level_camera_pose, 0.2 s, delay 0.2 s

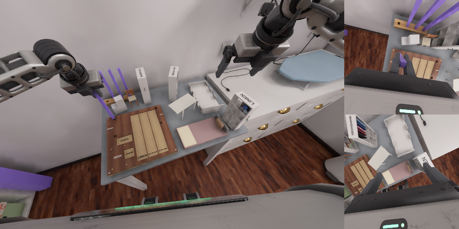R 214 222 343, -3 94 34, 100 0 9, 110. L -317 338 360, -13 93 34, 94 0 34, 11. Base. Head -5 53. Camera 539, 0 80 60, 100 0 0
R554556336497594534600500509110 L421584340487593534594500534011 B500500500 E500500

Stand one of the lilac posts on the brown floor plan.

L421586340487593534594500534000 E501500
